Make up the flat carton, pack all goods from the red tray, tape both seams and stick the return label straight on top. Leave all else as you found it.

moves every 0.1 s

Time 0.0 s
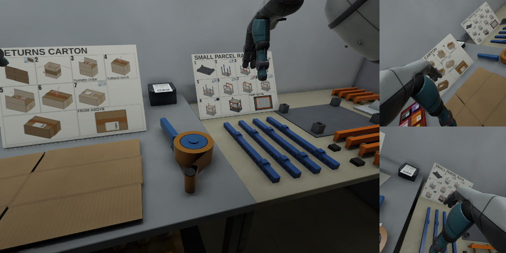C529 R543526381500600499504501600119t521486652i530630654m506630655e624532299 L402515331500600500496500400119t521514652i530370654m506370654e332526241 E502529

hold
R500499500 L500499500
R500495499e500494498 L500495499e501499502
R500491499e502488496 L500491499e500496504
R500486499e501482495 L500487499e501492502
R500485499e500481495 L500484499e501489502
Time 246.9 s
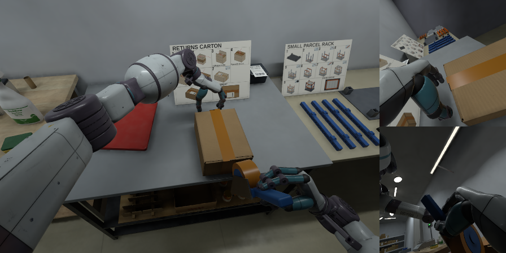C548 R551619301401501489492423563014t530539652i528576655m506571652e634620188 L523648413502599486402499478075t521490653i530395654m506394654e438579324 E492549

R513473536466502496500t488525491i502482494m500495498e509490499 L473478510497500500500
R514475538466502496500m500493497e517485507 L469476511496500500500
R514476539466502496500m501492497e526477515 L467473512496500499500
R513478537468502496500t492527490m501491496e532471520 L469475511496500499500
R509486524480502498500i499484494e522479515 L480485507497500500500
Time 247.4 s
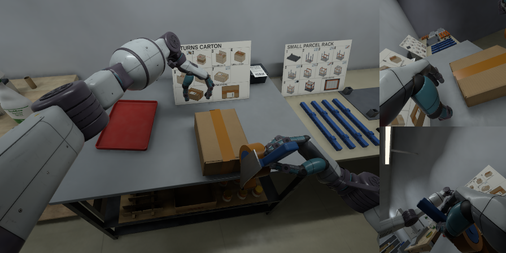C548 R558608320401503488488472595016t524538653i530575655m506573653e645610194 L508636418504598480402499478075t521490653i530395654m506394654e435572326 E492549

R504494511492502499500e508492505
Rt493526491i499485495e499501499
L501499499
hold
R499499500
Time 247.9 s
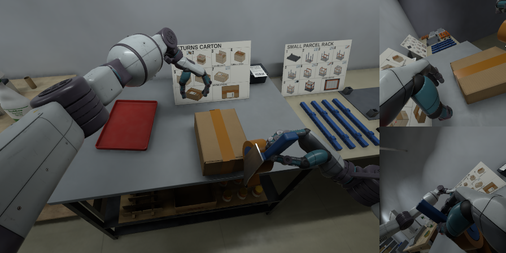C548 R559606323401503490489480597016t521537653i529574655m506574653e647608195 L506634419503598479402498478075t521490653i530395654m506394654e435571326 E492549

R507491510500498499500e502503511
R520476528499494497500i500487495e506505533
R532470544498490495500e517494557 L500500500
R537476553498489494500e525480570
R536488553497489494500
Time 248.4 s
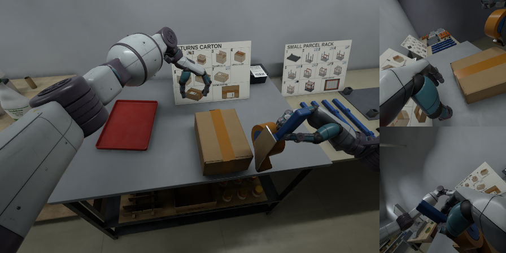C548 R570597337403508478477483596016t521537653i529574655m506574653e654605215 L506634419503598480402498478075t521490653i530395654m506394654e435570326 E492549

R532495547497490495500
R529496541498491495500m501488495
R526497537498492495500
R525498534499493495500
R524499532499493496500
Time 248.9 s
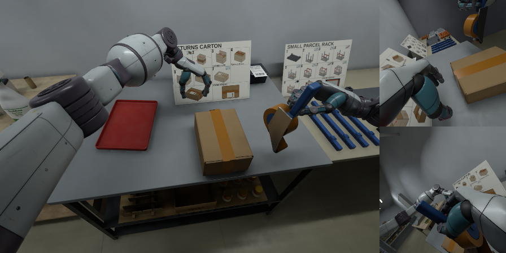C548 R585596358409514461460490591016t520537653i529574654m507574653e658595243 L506634419503598479402498478075t521490653i530395654m506394654e435571326 E492549

R524501532499494496500e486507543
R524506533498494496500e475521546
R523513533498493495500t498526491i500488496m500487494e469523551
R523521534498492495500
R522530534499493496500
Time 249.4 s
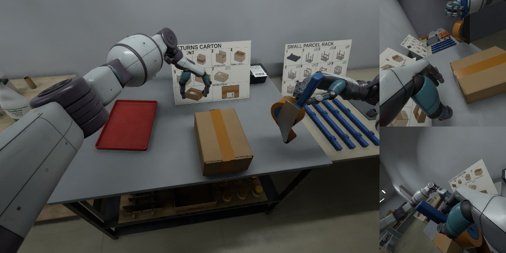C548 R597601374416519449448497585016t520537653i529574655m506574653e647602268 L506634419503598479402498478075t521490653i530395654m506394654e435571326 E492549

R522538532499493496500
R514529520499495497500
R505511508
hold
hold
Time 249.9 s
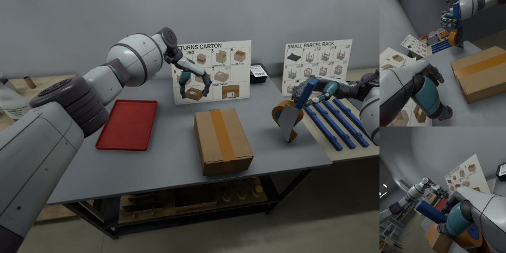C548 R603612382420520443442500582016t520537653i529574655m506574653e639601282 L506634419503598479402498478075t521490653i530395654m506394654e435571326 E492549

R500499499
Rt499526491m500486493
R500501502
R500501501
R500500500
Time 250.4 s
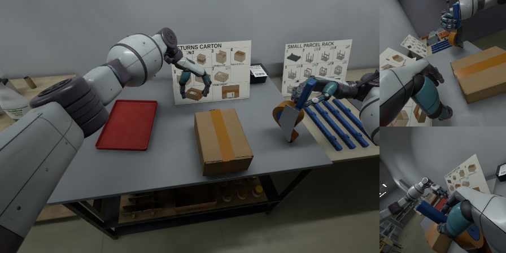C548 R603612382420521443442500582016t520537653i529574655m505574653e639601283 L506634419503598479402498478075t521490653i530395654m506394654e435571326 E492549

hold
hold
hold
R491507485505500494500
R481514471509500487500
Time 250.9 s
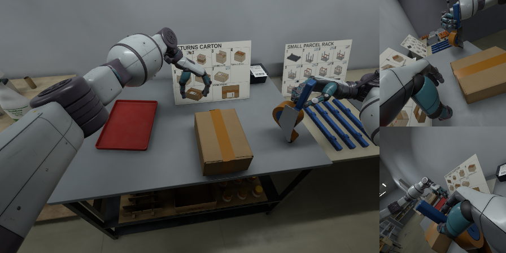C548 R602614381421524444442500582016t520537653i529574655m505574653e641601280 L506634419503598479402498478075t521490653i530395654m506394654e435571326 E492549

R476516465510502484500
R477513470510506485500
R478511478509511486500t500526491i500489496m502486492e527490451
R478510486508514487500e525486453
R479508491508516487500
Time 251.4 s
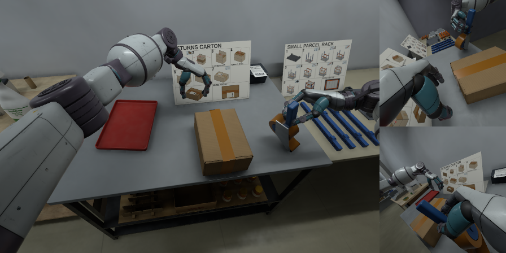C548 R591622369425552459453502588016t520537653i529574654m506574653e654598256 L506634419503598479402498478075t521490653i530395654m506394654e435571326 E492549

R479507494507518487500
R482508500506519488500
R485509506504519489500
R488509513503520489500t500527491m500484492
R489509516502520489500
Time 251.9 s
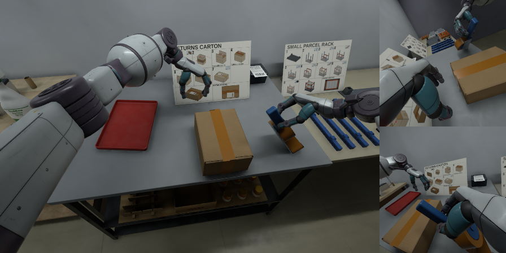C548 R583628371430570487484503599016t520537653i529574654m506574653e662587245 L506634419503598479402498478075t521490653i530395654m506394654e435571326 E492549

R490510517502520490500
R491509516502519491500e506481510
R493510516502519491500e498501510
R495510519501520490500e488526509
R501512523500521489500e479542511
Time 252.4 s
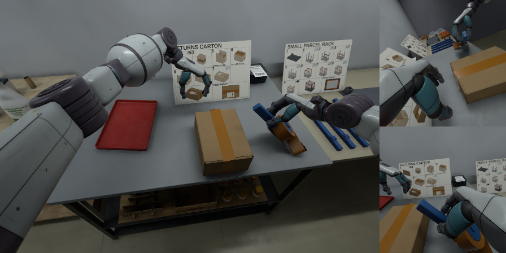C548 R580635381442581508517502598016t520537653i529574655m504573653e663584249 L506634419503598479402498478075t521490653i530395654m506394654e435571326 E492549

R506513526498522490500e474545516
R510515527497522490500
R511515528497521490500
R511516528496521489500
R511516527496521490500
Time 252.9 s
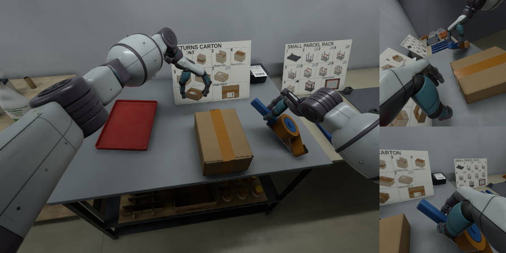C548 R585643394462590520551503586016t521538653i529575655m504573652e649604259 L506634419503598479402498478075t521490653i530395654m506394654e435571326 E492549

R514516526495521490500
R518517525495521490500
R522517525494521491500
R525517524493521492500e471510534
R525516521493520493500e474505533
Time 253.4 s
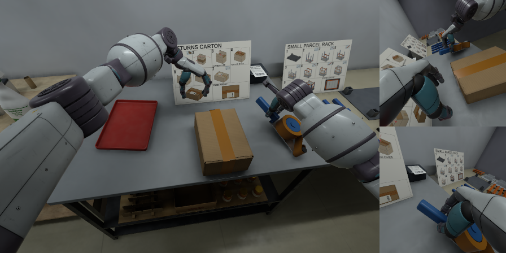C548 R595652407483597519578502562016t521538653i529575655m504573652e634614275 L506634419503598479402498478075t521490653i530395654m506394654e435571326 E492549

R523516518493518493500
R519516513493514494500
R515514510493511494500
R514513508494509495500
R512514506494507496500
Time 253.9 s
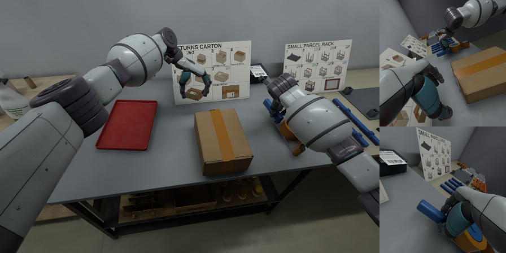C548 R604660413495599508590501543016t521538653i529575655m504573652e623615288 L506634419503598479402498478075t521490653i530395654m506394654e435571326 E492549

R513514506494507496500
R511513506494507496500
R508509504496505497500
hold
R501501500
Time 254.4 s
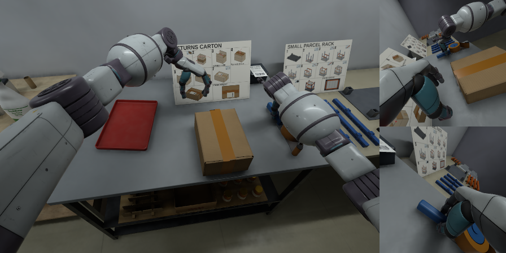C548 R609666415500600500594500534016t522537653i529574655m505572651e618614294 L506634419503598479402498478075t521490653i530395654m506394654e435571326 E492549

hold
R500500500500500500500t497523492i500489497m502488494
R500500500t499510498i500495499m501495498
Rt500499500i500501500m499500500
Rm499501500
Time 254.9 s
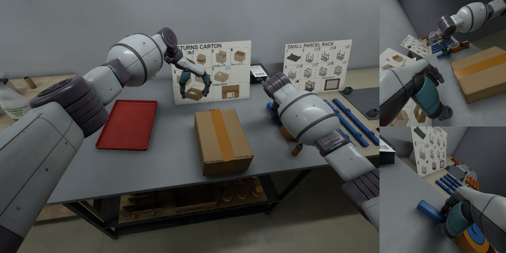C548 R609666415500600500594500534019t522535654i529575655m504572652e618614294 L506634419503598479402498478075t521490653i530395654m506394654e435571326 E492549

Ri500501500
Rt500500499i500501500m500501500
Rt500499500i500503500m500502500
Rt500495500i500508500m500508501
Rt499492500i500510500m501512502
Rt499491500i500511500m501514502
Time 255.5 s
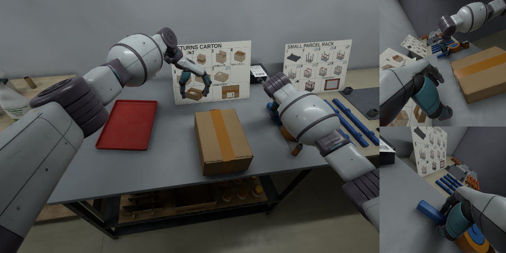C548 R609666415500600500594500534036t521528653i529585655m505583653e618614294 L506634419503598479402498478075t521490653i530395654m506394654e435571326 E492549

Rt500491500i500511500m501513502
Rt500493500i500509500m501510501
hold
Rm500503500
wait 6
R500499500
